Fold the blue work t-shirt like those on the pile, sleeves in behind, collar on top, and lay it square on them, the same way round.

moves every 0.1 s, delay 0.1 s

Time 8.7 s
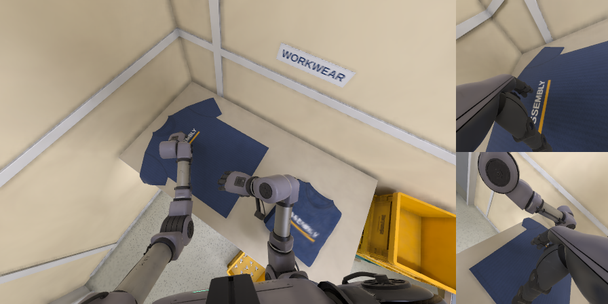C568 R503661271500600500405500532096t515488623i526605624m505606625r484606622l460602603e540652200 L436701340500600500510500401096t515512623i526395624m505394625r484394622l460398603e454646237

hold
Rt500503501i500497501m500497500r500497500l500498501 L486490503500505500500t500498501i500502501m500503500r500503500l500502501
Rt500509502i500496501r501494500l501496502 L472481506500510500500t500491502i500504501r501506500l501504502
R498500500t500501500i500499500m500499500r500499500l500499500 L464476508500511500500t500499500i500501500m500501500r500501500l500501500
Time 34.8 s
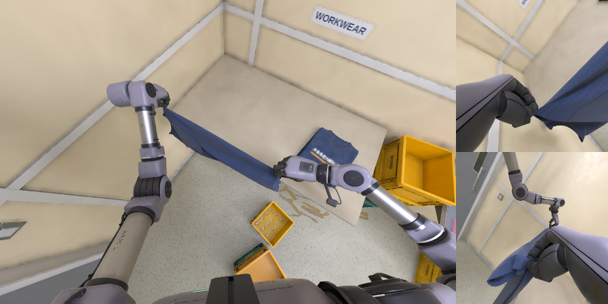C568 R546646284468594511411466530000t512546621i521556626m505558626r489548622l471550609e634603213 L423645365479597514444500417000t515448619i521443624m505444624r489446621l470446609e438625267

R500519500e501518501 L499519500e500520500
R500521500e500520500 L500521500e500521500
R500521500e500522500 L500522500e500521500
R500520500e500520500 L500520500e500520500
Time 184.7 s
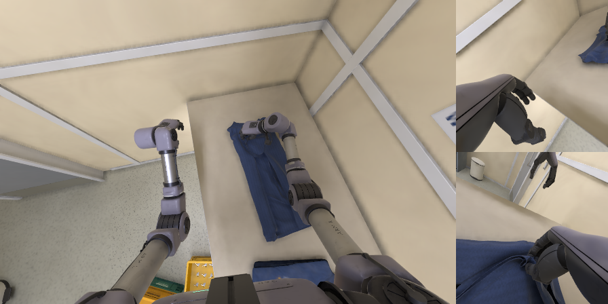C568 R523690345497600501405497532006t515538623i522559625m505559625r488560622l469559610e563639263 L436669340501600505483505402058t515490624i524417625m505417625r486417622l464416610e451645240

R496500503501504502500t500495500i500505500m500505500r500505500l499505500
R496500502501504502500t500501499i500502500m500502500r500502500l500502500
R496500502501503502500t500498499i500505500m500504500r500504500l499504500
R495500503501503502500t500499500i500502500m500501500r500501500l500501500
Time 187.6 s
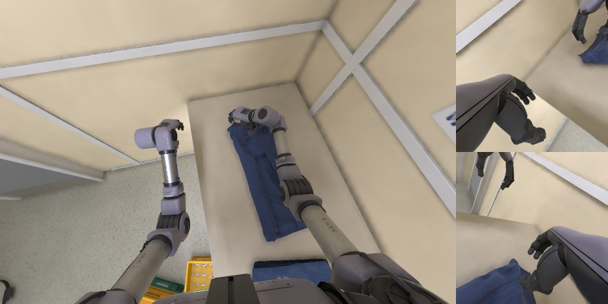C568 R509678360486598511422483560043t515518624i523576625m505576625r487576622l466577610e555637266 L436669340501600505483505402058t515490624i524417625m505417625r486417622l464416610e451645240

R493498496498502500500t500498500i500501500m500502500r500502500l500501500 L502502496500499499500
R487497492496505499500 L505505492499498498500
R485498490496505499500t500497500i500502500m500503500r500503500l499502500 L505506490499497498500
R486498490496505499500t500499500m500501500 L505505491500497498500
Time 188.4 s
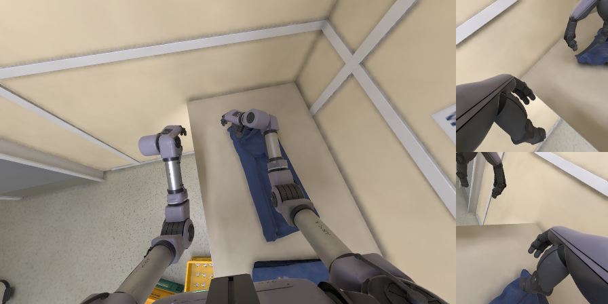C568 R499676353489599503429490570051t515514624i523580625m505580625r486580622l465580610e548639262 L440673333506600504490504401058t515490624i524417625m505417625r486417622l464416610e454648234

R485498490495505499500t500497500i500503500m500503500r500503500l499503500 L506506491499498497500
R486498491496505499500 L505505492500498498500
R491499494 L503503495
hold
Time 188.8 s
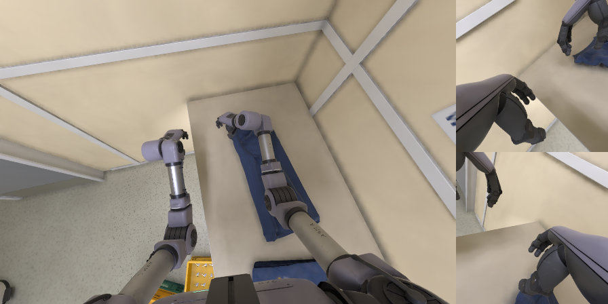C568 R492675349491600497435496576056t515511624i524583625m505583625r486583622l464584610e542640260 L442675330509600503493504400058t515490624i524417625m505417625r486417622l464416610e457649230

hold
hold
hold
B499499500
B495496499
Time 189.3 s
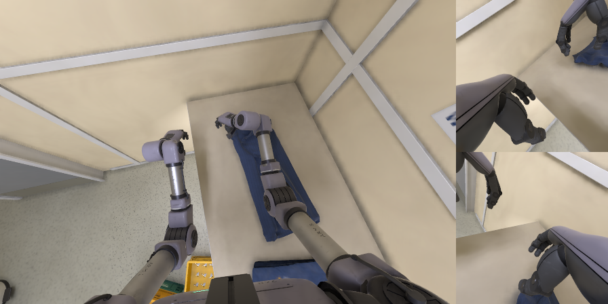C568 R492675349491600497435496576057t515511624i524583625m505583625r486583622l464584610e542640260 L443675330509600503493504400058t515490624i524417625m505417625r486417622l464416610e457649230

B488491499
B481487498
B476483497
B471479497
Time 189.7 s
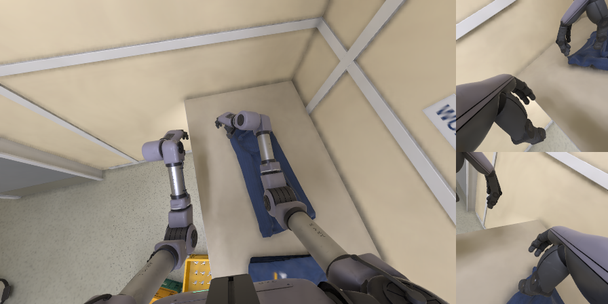C568 R492675349491600497435496576057t515511624i524583625m505583625r486583622l464584610e542640260 L442675330509600503493504400058t515490624i524417625m505417625r486417622l464416610e457649230

R501500499 B466476497
B461473496
B456469495
B452466495
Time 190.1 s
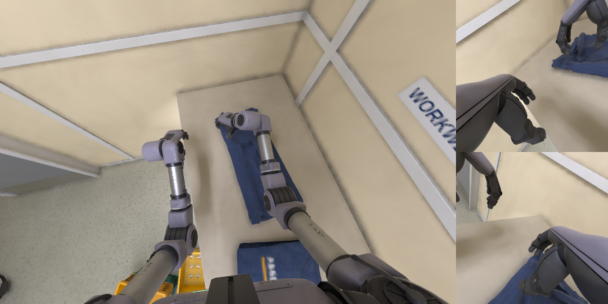C568 R492675349491600497435496576057t515511624i524583625m505583625r486583622l464584610e540640262 L442675330509600503493504400058t515490624i524417625m505417625r486417622l464416610e455649232

B449464494
B447463494
B445461494
B443460494
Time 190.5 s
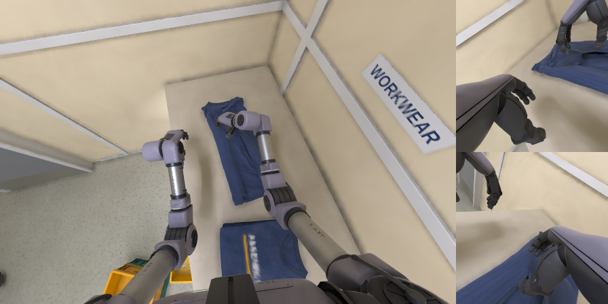C568 R492675349491600497435496576057t515511624i524583625m505583625r486583622l464584610e542640260 L442675330509600503493504400058t515490624i524417625m505417625r486417622l464416610e457649230

B443460494
B442460494
B443460494
B443459494
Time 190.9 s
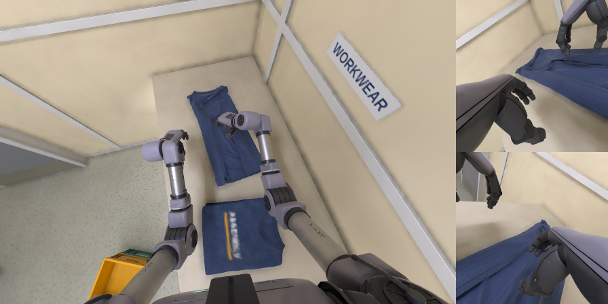C568 R492675349491600497435496576057t515511624i524583625m505583625r486583622l464584610e542640260 L442675330508600503493504400058t515490624i524417625m505417625r486417622l464416610e457649230

B446462494
L498498502500500500500 B447463494
L500500499 B452466495
B455468495
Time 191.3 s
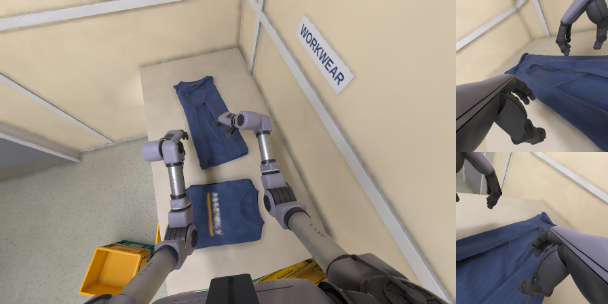C568 R492675349491600497435497576057t515511624i524583625m505583625r486583622l464584610e539640262 L443675329509600503493503400058t515490624i524417625m505417625r486417622l464416610e455649232

B458471495
B463474496
B469478497
B475482497
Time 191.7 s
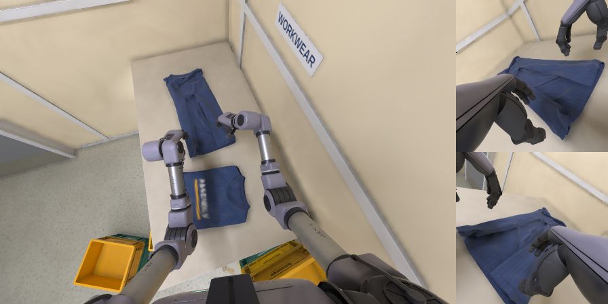C569 R492675349491600497435497576057t515511624i524583625m505583625r486583622l464584610e541640260 L443675329509600503493503400058t515490624i524417625m505417625r486417622l464416610e457649230

B479485498
B485489499
B491494499
hold
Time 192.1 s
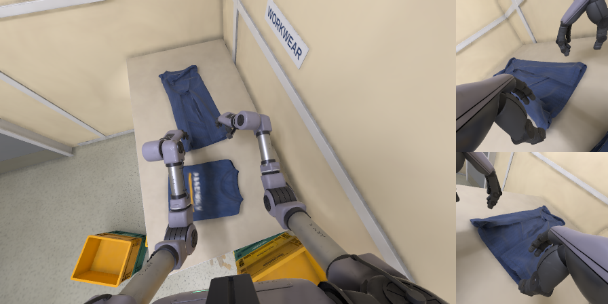C568 R492675349491600497435497576057t515511624i524583625m505583625r486583622l464584610e541640260 L443675329509600503493503400058t515490624i524417625m505417625r486417622l464416610e457649231

hold
R498508503l500499500 L499508504t500499500m500501500
R498517505i500499500m500499500r500499500 L499517506m500501500r500501500l500501500
R499520505500499499500 L499520506500499501500i500501500
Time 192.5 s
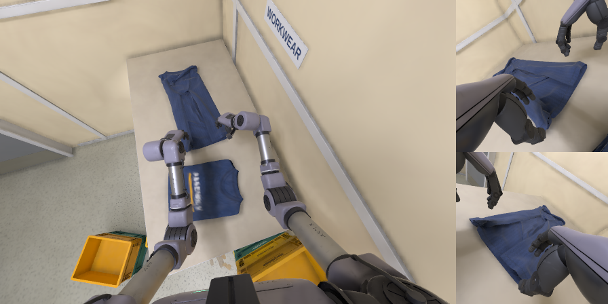C568 R492678350491600497435497576057t515511624i524583625m505583625r486583622l464583610e542640260 L443678331509600503493503400057t515489624i524417625m505417625r486417622l464416610e457649230

R499520506t501501500 L499519506
R499519505 L499518506t500499500l500501500
R498517504501500499500t500501500 L498517505i500501500m500501500r500501500
R498516504i500499500m500499500l500499500 L499516503500500501500t501495500i500502500
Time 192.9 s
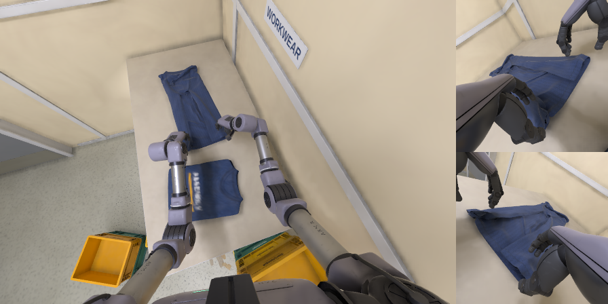C568 R491686352492600497434497575056t515512624i524582625m505582625r486582622l464583610e542638262 L442686333508600503494503400056t515489624i524418625m505418625r486418622l465418610e455649231

R499515503 L500515503t500499500i500501500
R500515502 L500516503
R499515501 L499516502500499500500
R499515501 L499515501t500501500
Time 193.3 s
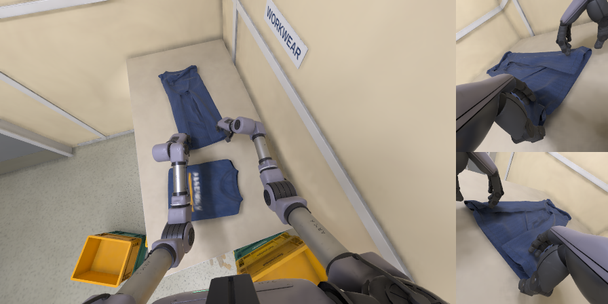C568 R491694353493600497434497575054t515512624i524581625m505581625r486582622l465582610e541637264 L442694335507600503494503400053t515487624i524419625m505418625r486418622l465418610e454649231

R500514501 L500513501
R500511501 L500511500
R500508501t500502500i500498500m500498500r500498500 L500507500t500498500i500502500m500502500r500502500l500501500
Rt500504500m500499500r500495500l501497500 L500505500t500496500m500501500r500505500l501504500
